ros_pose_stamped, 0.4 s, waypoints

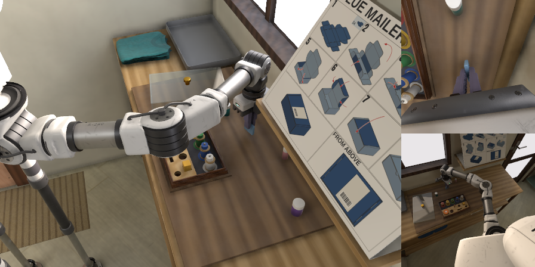R 815 262 71, -1 1 -100, 81 58 0, 8. Base. Camera 700 -580 877, -3 70 -71, 100 2 -3
pose: {position: {x: 0.8154, y: 0.2623, z: 0.0707}, orientation: {x: -0.458, y: -0.889, z: -0.002, w: 0.006}}
gripper: {position: 0.0079}
base: {forward: 0.0000, left: 0.0000, turn_left: 0.000}

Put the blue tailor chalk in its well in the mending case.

pose: {position: {x: 0.7368, y: 0.2266, z: 0.1103}, orientation: {x: -0.495, y: -0.867, z: 0.033, w: 0.052}}
gripper: {position: 0.0053}
